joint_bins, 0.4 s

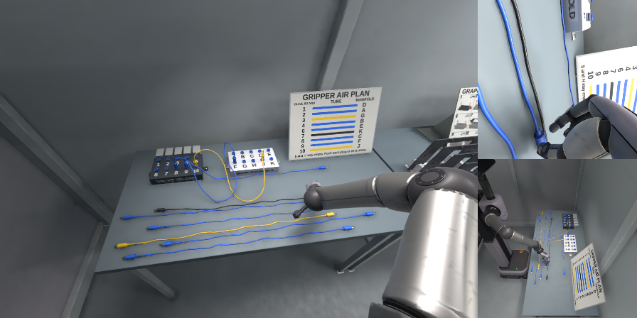R joints 109 47 21 98 28 50 -96, 516 -362 26, -1 -56 -83, 100 -2 -1, 9, tips 13 24 105, 13 55 106, 6 36 63, -8 34 55. Torso joints 823. Base. Camera 132 -10 677, 69 -7 -72, -11 -99 0

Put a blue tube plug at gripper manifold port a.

116 120 129 124 124 148 127 28 128 128 128 128 128 128 128 128 128 128 128 128 128 128 128 128
